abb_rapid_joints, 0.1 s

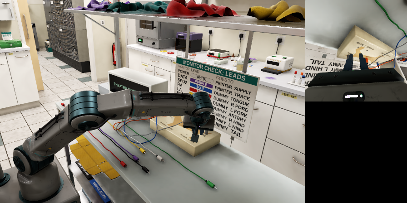R joints 69 45 54 68 -1 65 111, 619 -312 957, 47 38 -80, -63 77 -1, 19. Torso joints 351. Base. Camera -20 -827 1437, 56 72 -40, 79 -61 1
MoveAbsJ [68.8,45.4,53.6,68.4,-0.9,65.3,110.8], vmax, fine, tool0;
g_MoveTo 18.6;
Set_torso [351.2];
Set_base [0.0,0.0,0.0];

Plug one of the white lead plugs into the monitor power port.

MoveAbsJ [70.8,41.4,53.2,73.3,-4.8,69.8,107.6], vmax, fine, tool0;
